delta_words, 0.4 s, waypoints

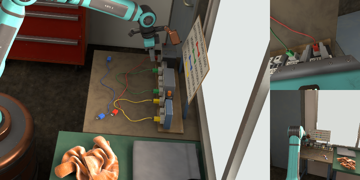R 210 1258 1758, 28 96 -1, 4 0 100, 30. Camera 1312, 6 64 76, 100 -10 0

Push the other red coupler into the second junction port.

R left 22 up 33 near 27 cw 14
